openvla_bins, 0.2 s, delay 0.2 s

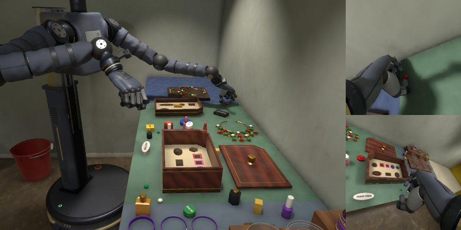R -128 -15 814, 2 93 36, 85 17 -49, 16, tips 17 25 106, 17 68 108, 6 44 74, -10 40 66, -21 39 60. L 323 -71 1462, 2 91 42, -93 17 -32, 16, tips 17 -25 107, 17 -69 108, 6 -43 74, -10 -40 66, -21 -39 60. Base. Camera 1290, 2 -92 -39

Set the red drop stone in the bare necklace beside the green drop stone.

128 128 128 128 128 128 42 128 128 128 128 128 128 128 128 128 128 128 128 128 128 128 129 132 130 129 122 126 20 128 128 128 128 130 128 128 128 128 128 128 128 128 128 128 128 128 128
